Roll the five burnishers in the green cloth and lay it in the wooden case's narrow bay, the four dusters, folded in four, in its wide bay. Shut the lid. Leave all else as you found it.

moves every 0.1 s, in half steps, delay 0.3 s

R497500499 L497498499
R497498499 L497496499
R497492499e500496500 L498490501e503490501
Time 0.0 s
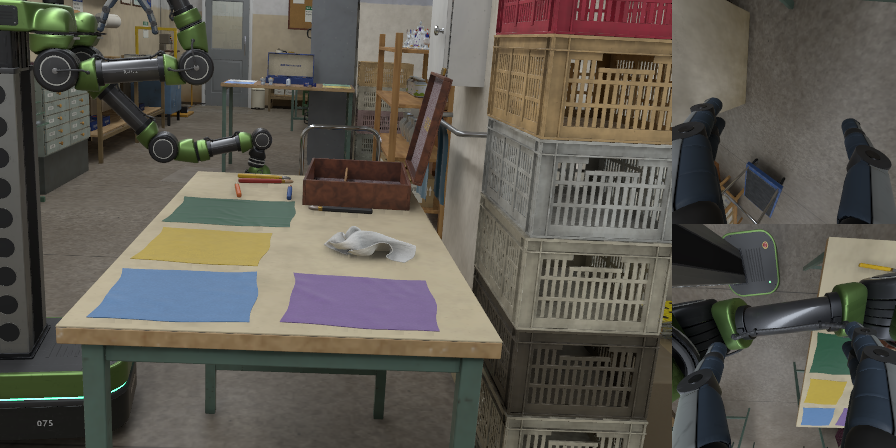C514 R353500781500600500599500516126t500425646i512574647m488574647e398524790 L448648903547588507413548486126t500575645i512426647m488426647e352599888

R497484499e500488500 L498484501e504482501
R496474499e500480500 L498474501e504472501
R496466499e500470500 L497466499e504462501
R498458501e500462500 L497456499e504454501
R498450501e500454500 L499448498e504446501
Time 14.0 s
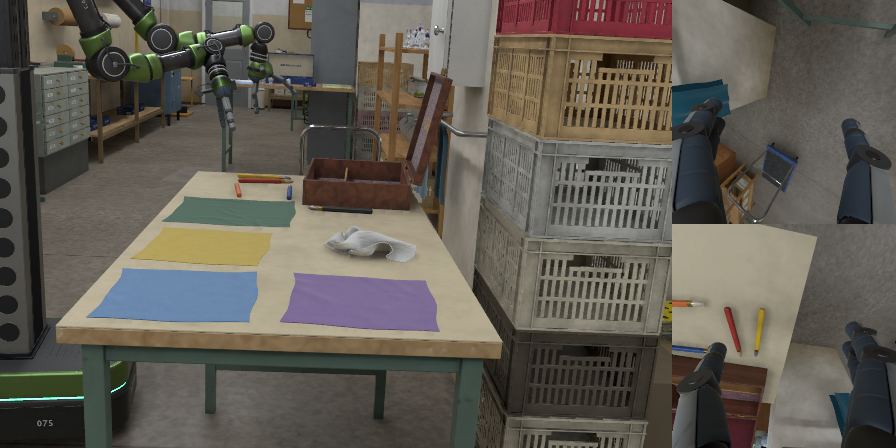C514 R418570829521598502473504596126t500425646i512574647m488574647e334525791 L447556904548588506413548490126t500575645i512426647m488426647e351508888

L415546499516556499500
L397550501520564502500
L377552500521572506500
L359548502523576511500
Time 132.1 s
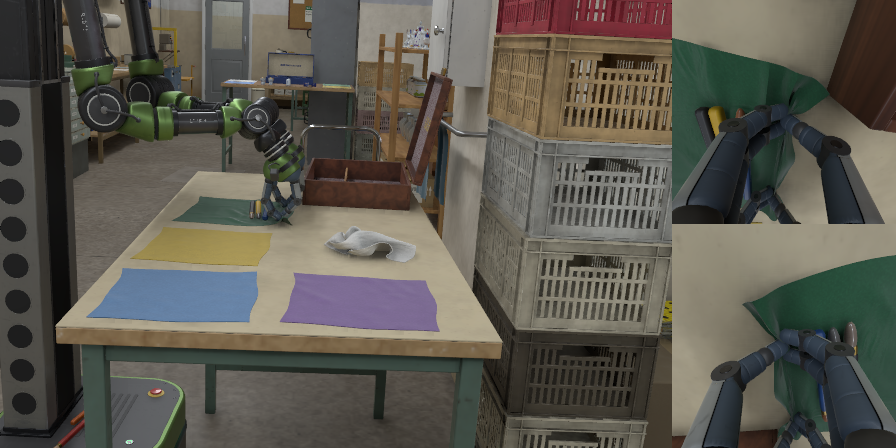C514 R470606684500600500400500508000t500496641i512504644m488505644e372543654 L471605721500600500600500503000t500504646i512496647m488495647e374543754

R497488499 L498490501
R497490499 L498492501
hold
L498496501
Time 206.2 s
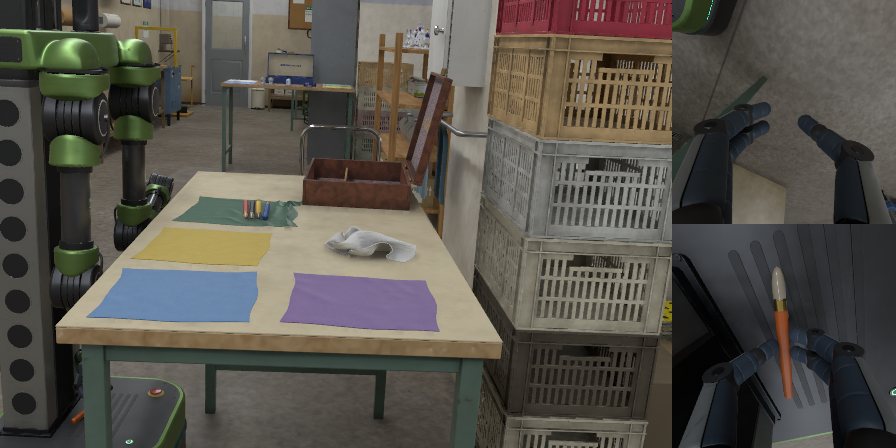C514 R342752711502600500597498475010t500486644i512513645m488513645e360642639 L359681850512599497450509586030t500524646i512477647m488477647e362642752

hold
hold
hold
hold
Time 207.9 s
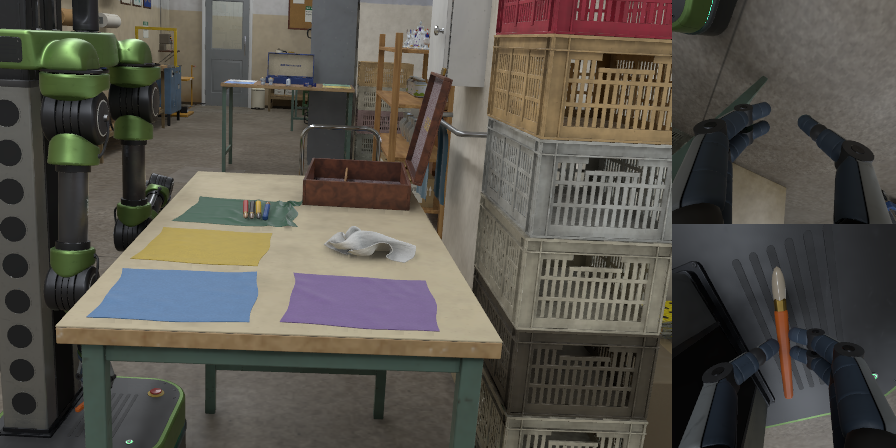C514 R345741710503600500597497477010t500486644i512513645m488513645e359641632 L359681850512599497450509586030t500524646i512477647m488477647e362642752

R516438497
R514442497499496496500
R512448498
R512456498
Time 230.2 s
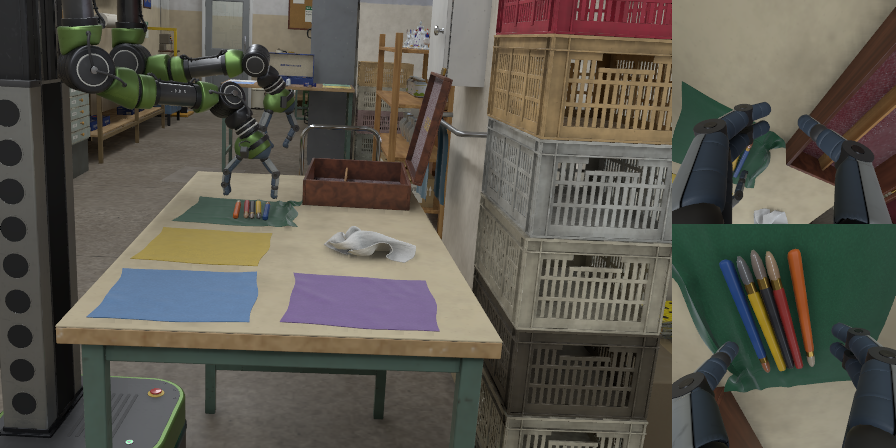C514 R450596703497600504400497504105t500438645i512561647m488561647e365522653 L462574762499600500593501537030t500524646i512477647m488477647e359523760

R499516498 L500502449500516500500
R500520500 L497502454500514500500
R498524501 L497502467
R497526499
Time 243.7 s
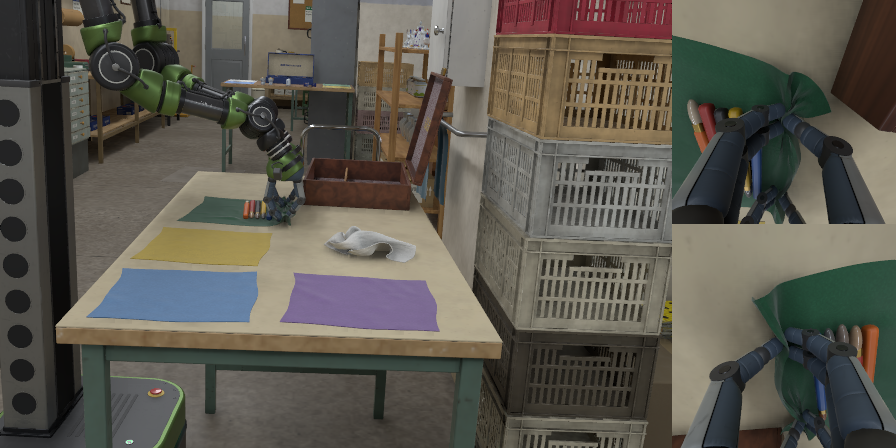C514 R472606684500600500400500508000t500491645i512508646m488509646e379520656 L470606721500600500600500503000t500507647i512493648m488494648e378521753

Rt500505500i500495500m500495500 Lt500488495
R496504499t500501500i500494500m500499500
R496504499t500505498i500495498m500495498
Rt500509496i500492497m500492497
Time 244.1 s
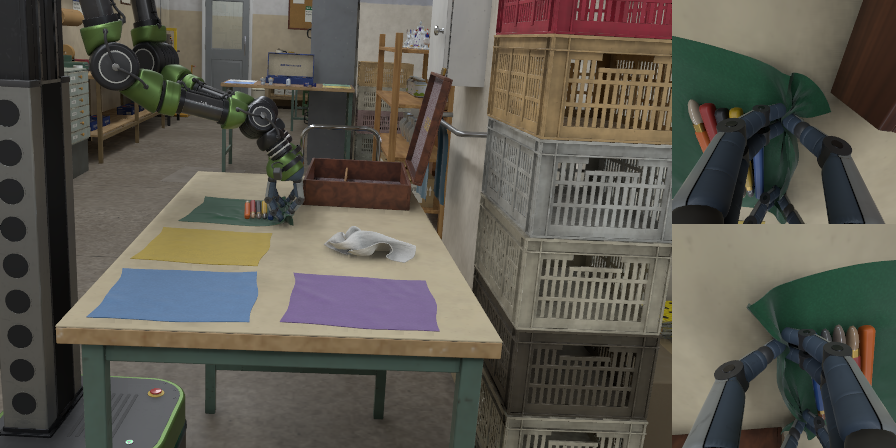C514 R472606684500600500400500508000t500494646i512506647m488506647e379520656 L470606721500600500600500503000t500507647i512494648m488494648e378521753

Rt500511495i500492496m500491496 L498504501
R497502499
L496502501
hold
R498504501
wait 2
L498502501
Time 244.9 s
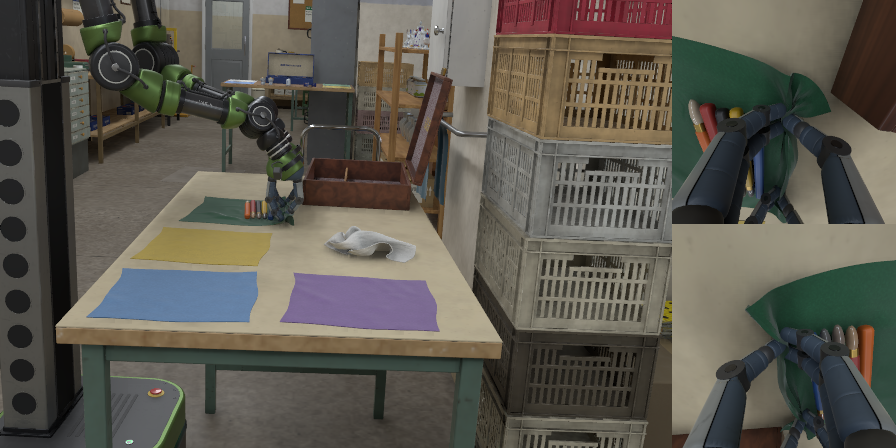C514 R472606684500600500400500508000t500494646i512505647m488505647e378520656 L470606721500600500600500503000t500507647i512494648m488494648e378521753

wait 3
R497500499t500515493i500489495m500488495 L498498501t500484492i500512495m500514494
R499496496t500518490i500486493m500485493 L500494500t500480490i500515493m500517492
R498492494 L499492498
R499490492t500518490 L501490497i500515493
R499490492i500486493 L501492496
R499494490 L502494493
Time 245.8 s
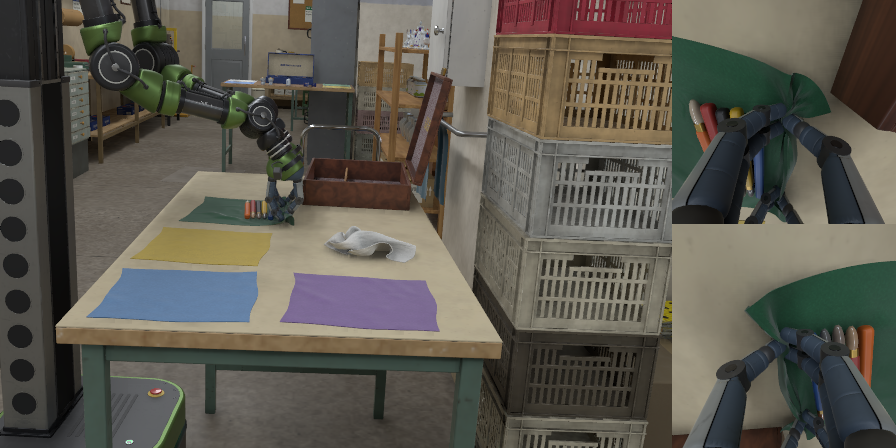C514 R472605683500600500400500508000t500495646i512505647m488504647e378521656 L470605721500600500600500503000t500506647i512494648m488494648e377521753

R500498487 L505496490
R502500487 L507498489
R503500484 L508500487
R502498482 L507500485
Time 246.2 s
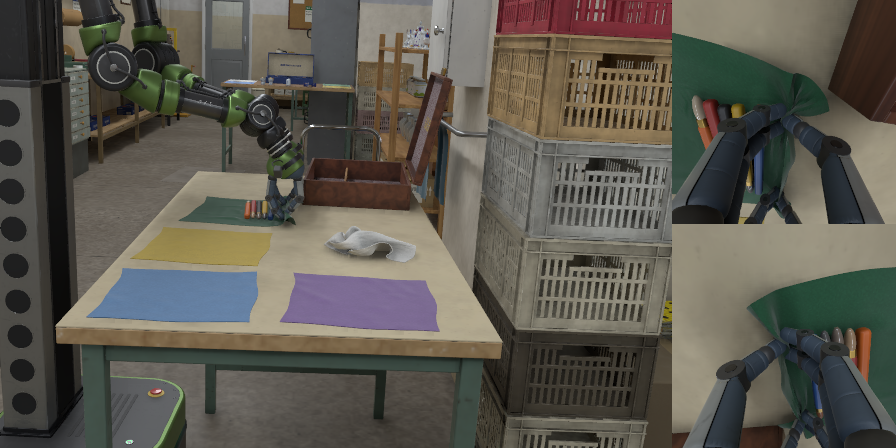C514 R472604682500600500400500508000t500495646i512505647m488504647e378521656 L471604720500600500600500503000t500506647i512494648m488494648e378521753

R502498480 L507500483
R502498480 L507498483
R502500480 L509498482
R502500480 L509498482
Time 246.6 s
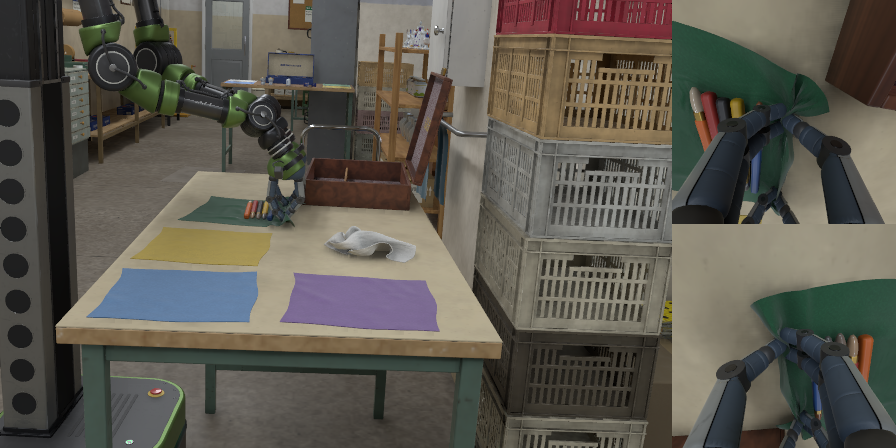C514 R473604679500600500400500508000t500495646i512505647m488504647e377521655 L472604718500600500600500503000t500506647i512494648m488494648e380520751

R502500480 L508500480
R502500482 L508500480
R502498482 L509500482
R501498485 L506500485
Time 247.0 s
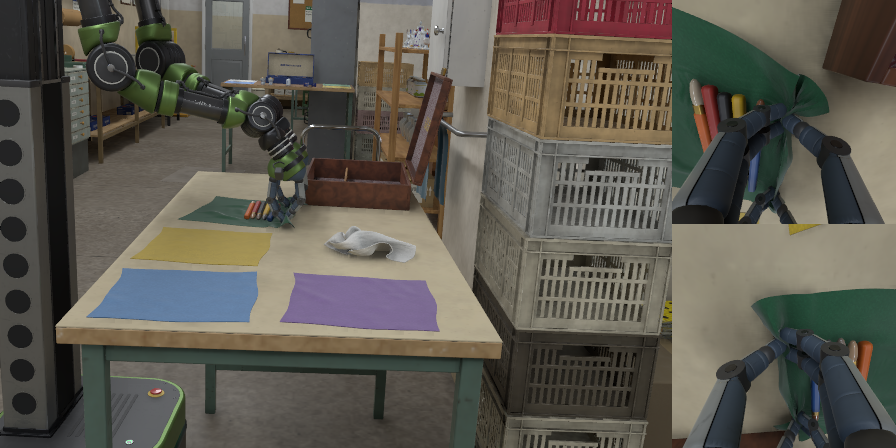C514 R474605676500600500400500508000t500495646i512505647m488504647e377521654 L474604715500600500600500503000t500506647i512494648m488494648e383520750

R502498487 L504500488
R501500489 L504498488
R499500492
hold
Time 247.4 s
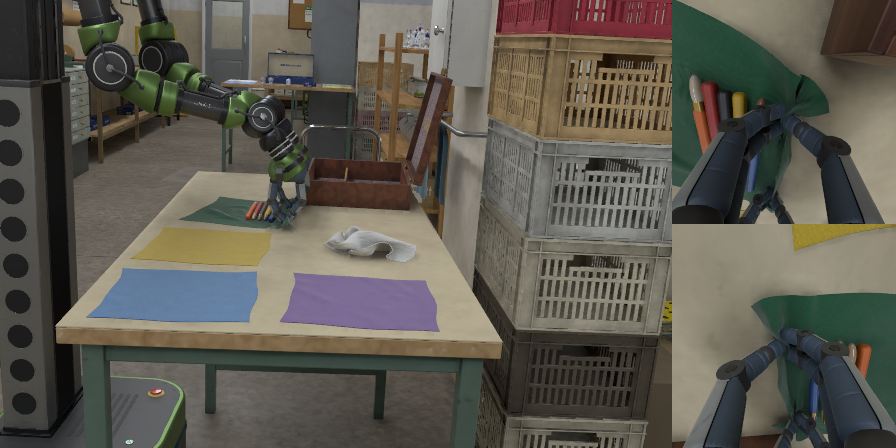C514 R474605673500600500400500508000t500495646i512505647m488504647e377521654 L475604712500600500600500503000t500506647i512494648m488494648e385519748

hold
hold
hold
hold
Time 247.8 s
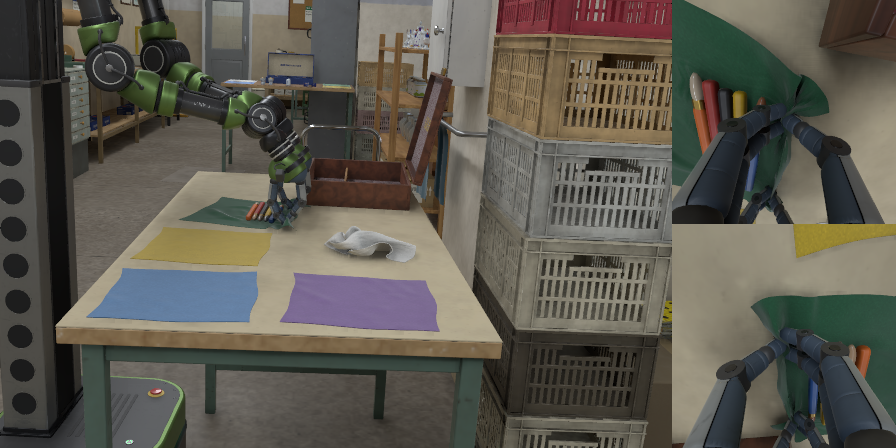C514 R474605672500600500400500508000t500495646i512505647m488504647e377521654 L476604711500600500600500503000t500506647i512494648m488494648e386519747

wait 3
R502498499500500494500t500516492i500488494m500487494 L501498502501500496500t500483491i500513494m500515493
R504496499501502489500t500509495i500493496m500493496 L503498501501502489500t500490494i500508496m500509495
R504496499499504485500t500494499i500506499m500506499 L504498499499502485500t500505498i500495499m500495498
R504496499499504485500t500497499i500503499m500503499 L504500499501502485500t500501499i500499499m500499499
R506498498499504484500t500487500i500512500m500512500 L506500498501502485500t500510499i500490499m500490499
R506500498499504484500t500494501i500506501m500506501 L506500498500502483500t500505500i500495500m500495500
R506500498500504483500t500490500i500510500m500511500 L506500498500502483500t500511500i500489500m500489500
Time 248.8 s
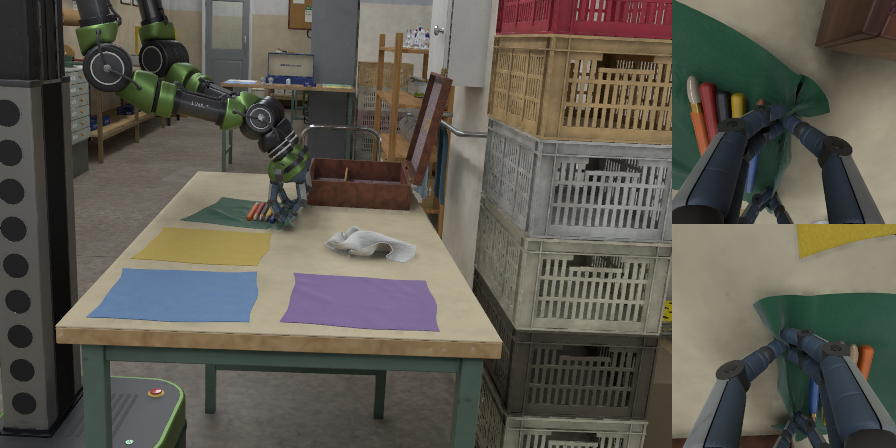C514 R475604672505600500401505509000t500493645i512506646m488506646e375521653 L476604711505600500600495502000t500508645i512493647m488493647e384519748

R506500498501504485500t500494500i500506500m500506500 L506500498499502485500
R508498499501504489500 L508500497501502489500i500492500
R510498499500504494500m500502500 L512500498i500494501
R510498499 L516500497i500495501
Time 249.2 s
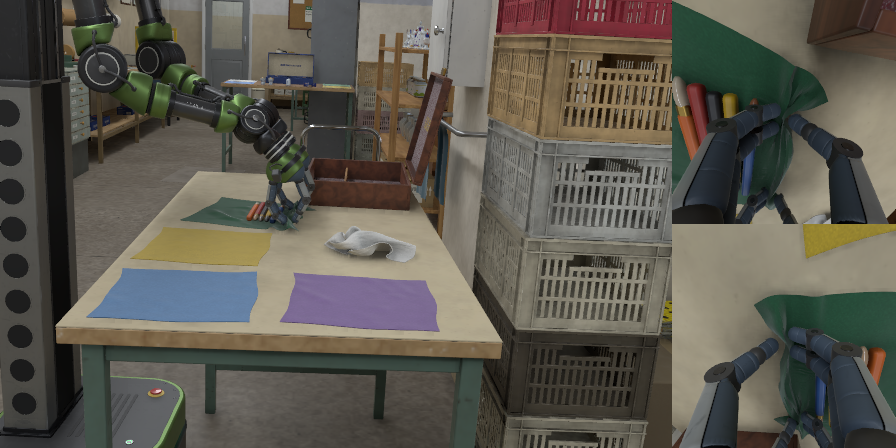C514 R476605672514599500402514512015t500483645i512515646m488516647e373522653 L478604711514599500599486501014t500516645i512486646m488485647e382520749

R512498498500504500500 L518500496499502498500
R511498496500504500500 L518500496i500497501
R511498496500504500500 L518500496i500500501
R509498497502504499500 L518498496500502500500i500502500
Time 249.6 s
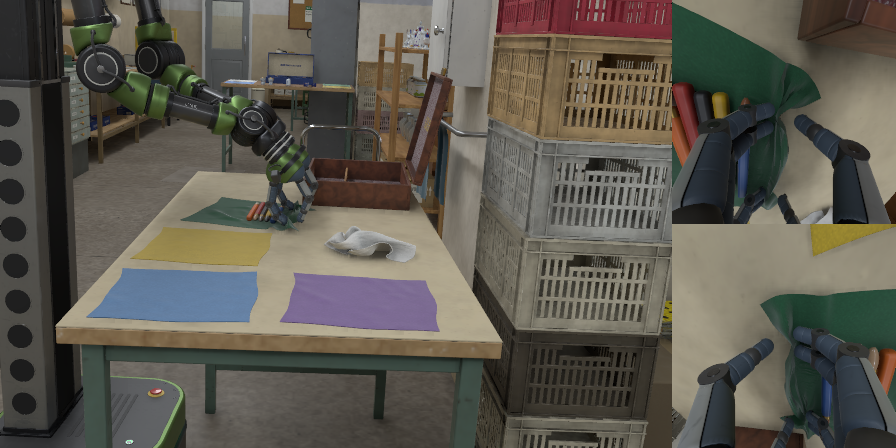C514 R478604672517598500402517514022t500480645i512519646m488519647e374522653 L480604710517599500599483500023t500520645i512480646m488481647e383519748

R510498499 L518496496
R510498499502504499500 L516498497500504500500
R512498498500504500500 L516498497
R512498498500504500500 L518498496
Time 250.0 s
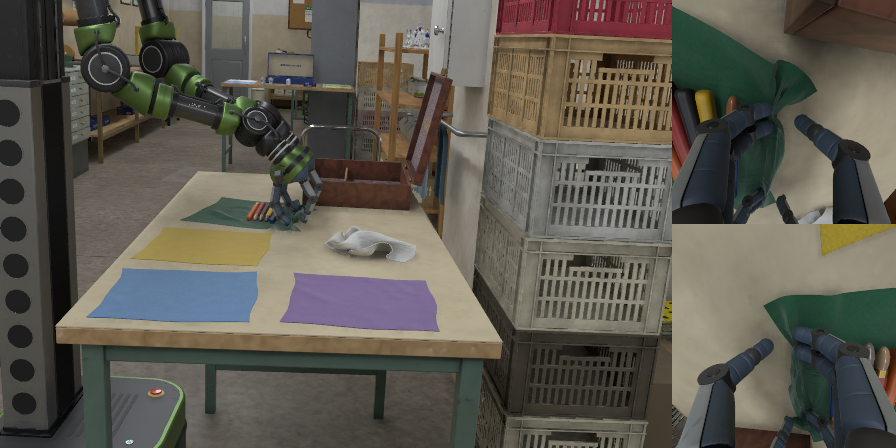C514 R480604671517598500403517516022t500480645i512519646m488519647e376521653 L483605709517599500599483499023t500520645i512479647m488481647e386518747

R512498498500504500500 L518498496502502499500
R511500496 L518498496502502499500
R511500496500504500500 L518498496
R511498496 L518498496500502500500
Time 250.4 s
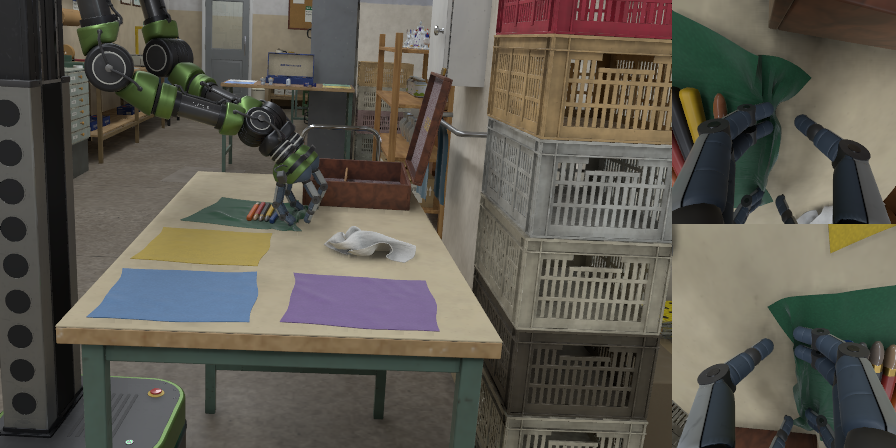C514 R483604671517598500403517518022t500480645i512519647m488519647e378521654 L486605709517599499598483498023t500520645i512480647m488481647e389517745

R512498498500504500500 L516500497500504500500
R510498499 L518498496
R510498499502504499500 L518498496
R510498499502504499500 L518498496500502500500
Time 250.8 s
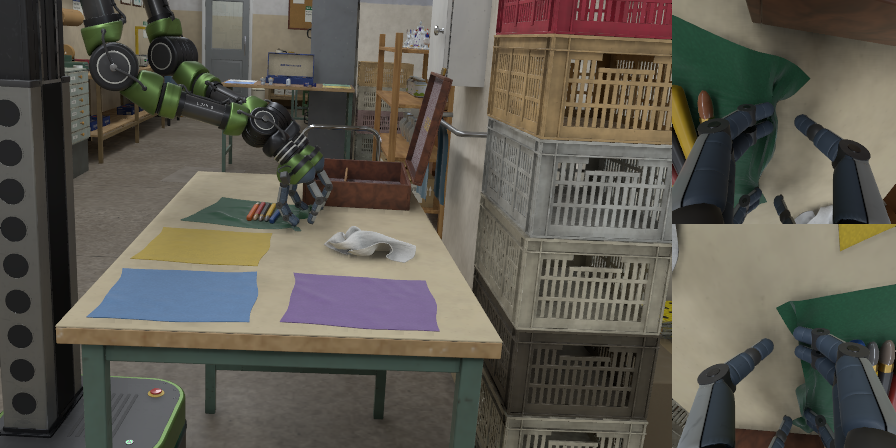C514 R485604670517599499403517520022t500480645i512519647m488519647e380520654 L489605708517599500598483497023t500520645i512480647m488481647e393516744

R511498496 L516498497
R508498497 L512498498i500501500
R504498499500502500500
hold
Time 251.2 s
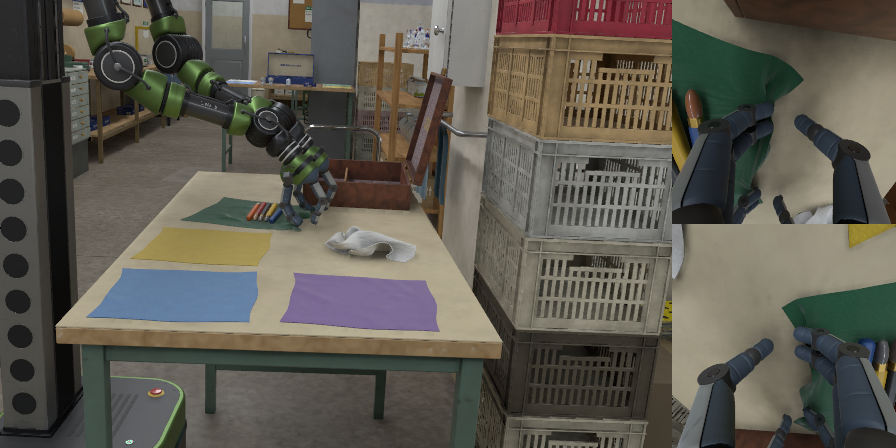C514 R487604670517599500404517522022t500480645i512519647m488519647e382520655 L492605707517599500598483495023t500520645i512480647m488481647e396514743

hold
hold
R496488501i500501500m500501500 L498488501i500499500
R498480501t500499500 L498480501t500501500m500499500
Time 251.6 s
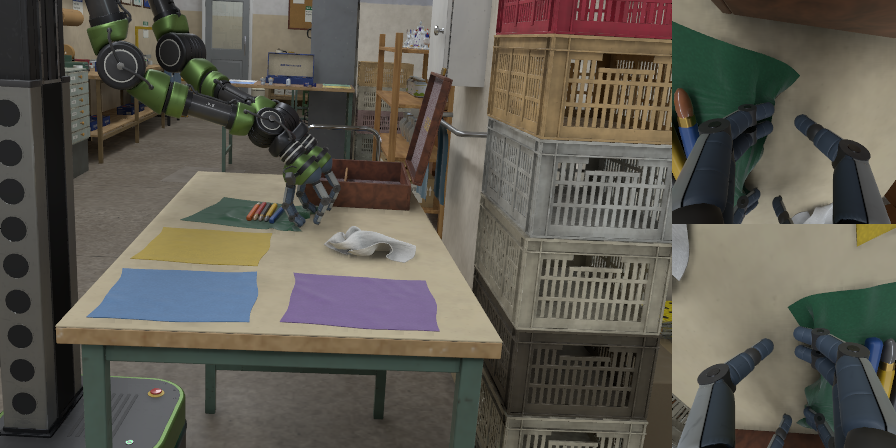C514 R488604669517599500404517523022t500480645i512519647m488519647e383520655 L494605707517599500598483495022t500520645i512481647m488481647e397514742

R498474501 L498474501
R498474501 L496474501
R497480497500504500500 L498480505501500502500
R494488494501508504500 L499488511499498504500
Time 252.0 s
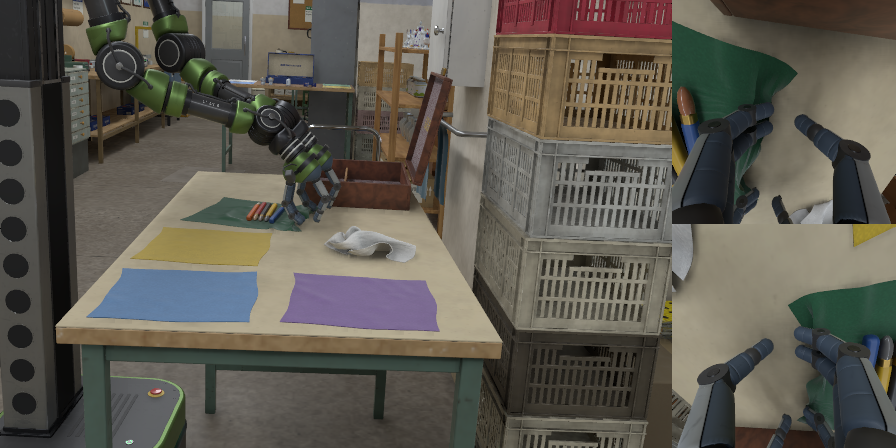C514 R488602669517599500404517523023t500479645i512520647m488520647e382520655 L494602707517599500598483495024t500521645i512480647m488480647e396515743

R492496488501516508500 L505496520501494508500
R490500482502522512500 L507498527499490511500
R488500477503528514500 L507500533498486513500
R485502474503532516500 L507500540499484515500
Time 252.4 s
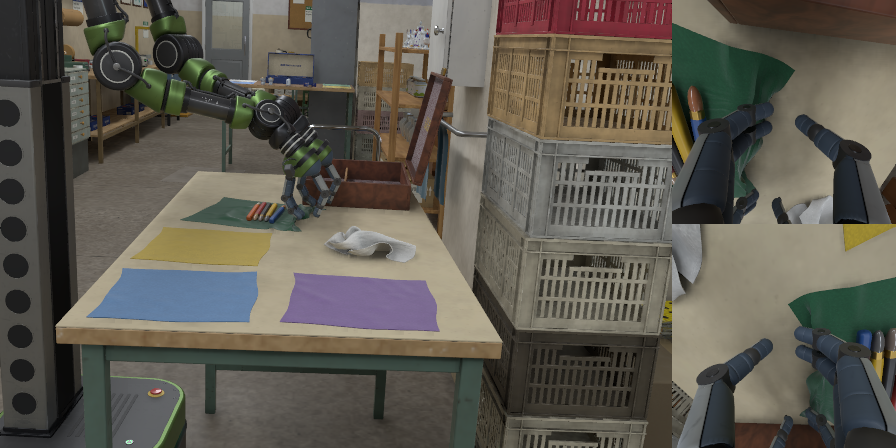C514 R487600668515599500405515527024t500479645i512520647m488520647e381520654 L494600708515599500599485496024t500521645i512480647m488480647e396515743

R483502474501532516500 L507500540500484517500
R483502476501530516500 L507500538500486517500
R489502480502526512500 L504502530498488513500
R492504484501520510500 L503504522499492509500
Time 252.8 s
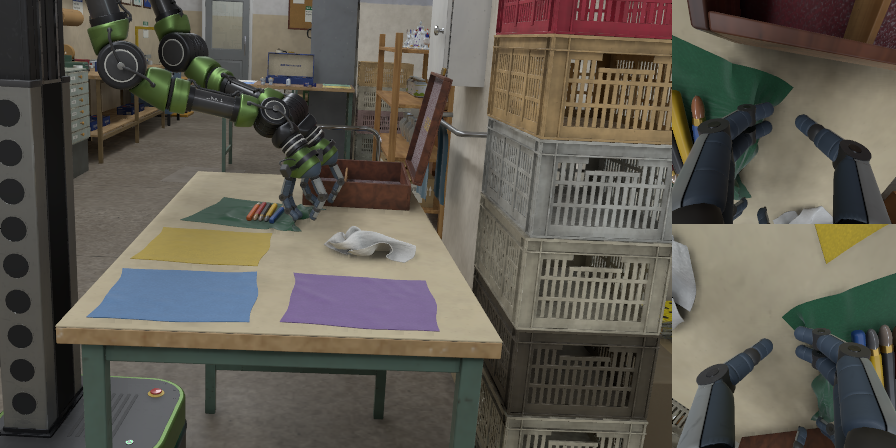C514 R485601664507600499410507542024t500479645i512520647m488520647e384519655 L496601714507600500600493504024t500521645i512480647m488480647e400513744

R492508490 L503506514
R494510496 L498510507
R497514499 L499512503
R498516501 L498516501
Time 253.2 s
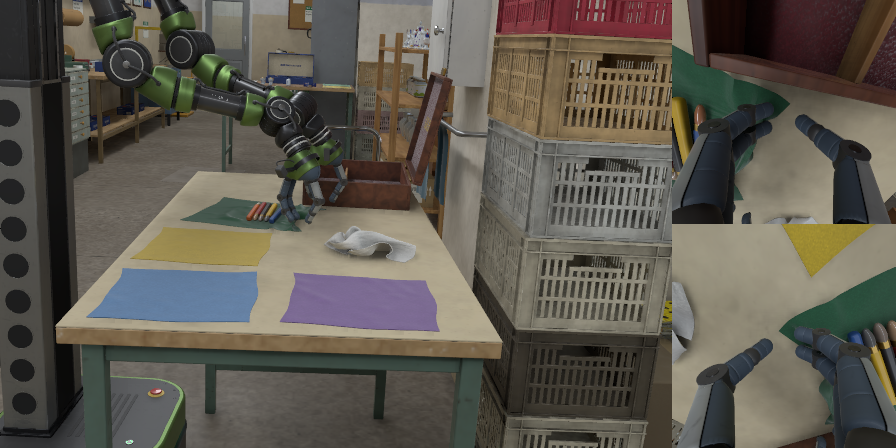C514 R483602662501600500415501553024t500479645i512520647m488520647e387518655 L496601718501600500600499509024t500521645i512480647m488480647e404511744

R498516501 L498516501500500500500
R498514501 L498516501
R498510501
hold
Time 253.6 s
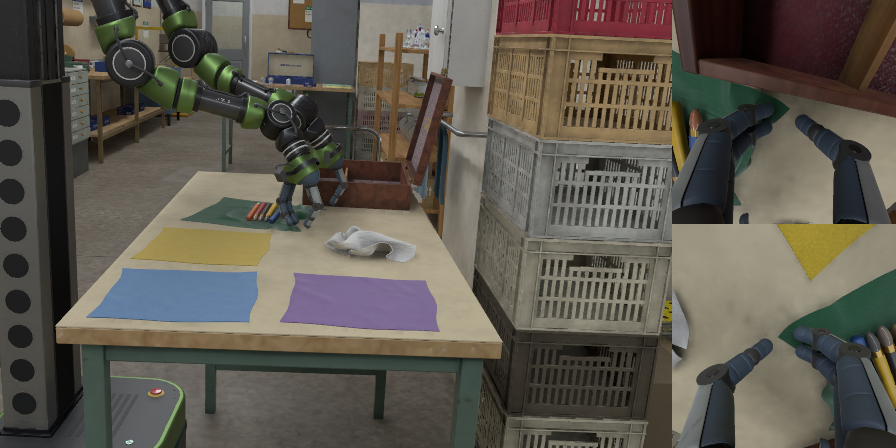C514 R483604661500600500415500553024t500479645i512520647m488520647e388518655 L497604718501600500600499509024t500521645i512480647m488480647e405510744

hold
hold
hold
R498500501
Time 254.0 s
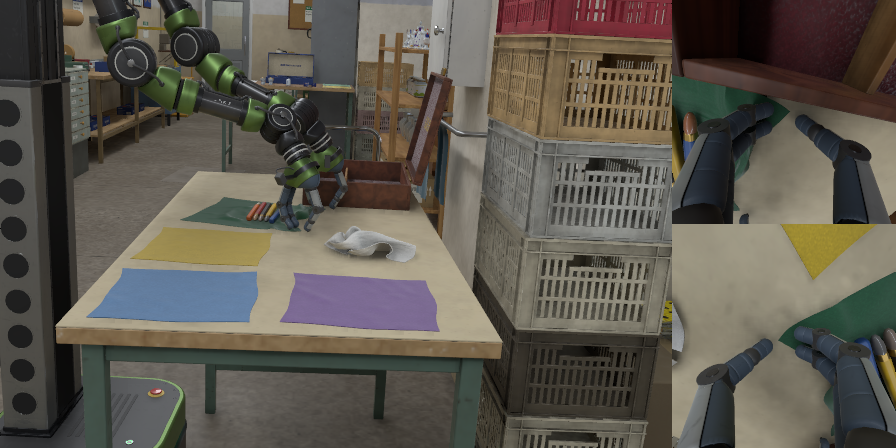C514 R483605661500600500415500553024t500479645i512520647m488520647e389518655 L497605718500600500600500509024t500521645i512480647m488480647e406510743

R498502501 L498500501
R498504501
L498500501
R498504501 L496500501
hold
L498500501
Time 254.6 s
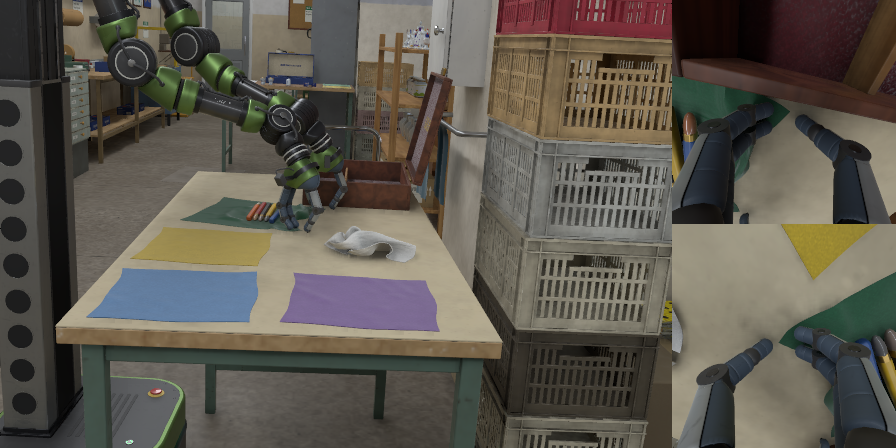C514 R483606661500600500415500553024t500479645i512520646m488520646e389518655 L497606718500600500600500509024t500521645i512480647m488480647e407510743

R498502501
L500500500
Ri500501501m500501501
hold
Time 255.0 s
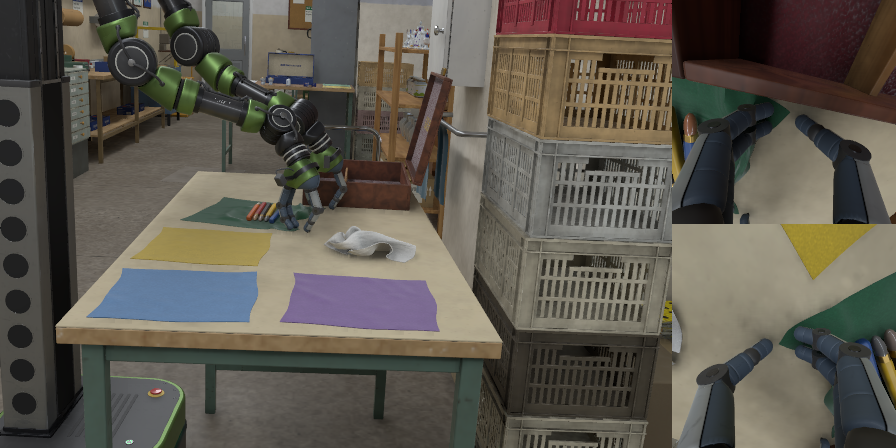C514 R483606662500600500415500553024t500479645i512519646m488519646e389518655 L496606718500600500600500509024t500521645i512480647m488480647e407510743

Rm500502501 Li500499500
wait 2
R497502499500500500500 L498502501501500502500
R497502499501500504500 L498502501499500504500
Ri500502500
L498500501499500504500
R498502501
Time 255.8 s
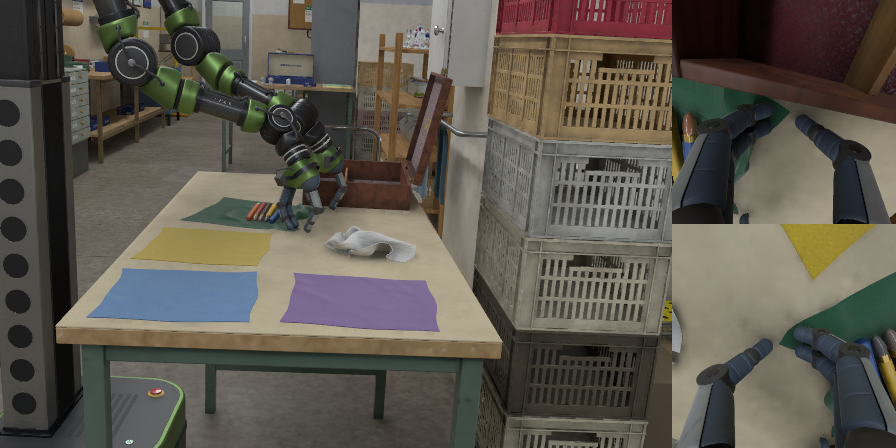C514 R483606662500600500415500553024t500479645i512520647m488519647e390518655 L497606718500600500600500509024t500521645i512480646m488480647e408509743

Ri500501501 L496502501
Ri500500501
Ri500499500
Rm500502501
